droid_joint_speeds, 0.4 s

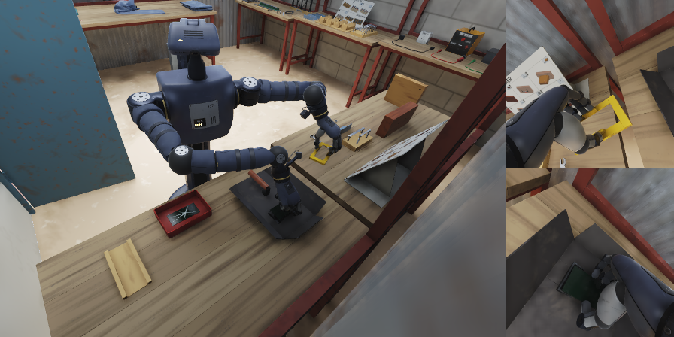R joints 87 -7 -89 68 58 -79 65, 569 158 17, -11 -6 -99, 97 21 -12, 29, tips 16 17 107, 17 77 108, 6 45 63, -10 42 56, -22 41 51. L joints 78 78 -54 125 66 -99 68, 459 382 154, 0 0 -100, -87 -49 0, 42, tips 15 -19 125, 21 -76 126, 3 -76 125, -12 -69 122, -27 -72 109. Torso joints 580. Base. Camera 1007 -265 771, -62 37 -69, 44 89 8

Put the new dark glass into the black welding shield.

[-0.07, 0.09, 0.06, 0.07, -0.01, 0.13, 0.04, 0.86, 0.000, 0.000, 0.000, 0.000, 0.000, 0.000, 0.000, 0.000, 0.000, 0.000, 0.000, 0.000, 0.000, 0.000, 0.000, 0.00, 0.00, 0.00, 0.00, 0.00, 0.00, 0.00, 0.72, 0.000, 0.000, 0.000, 0.000, 0.000, 0.000, 0.000, 0.000, 0.000, 0.000, 0.000, 0.000, 0.000, 0.000, 0.000, 0.000, 0.000, 0.000, 0.000]
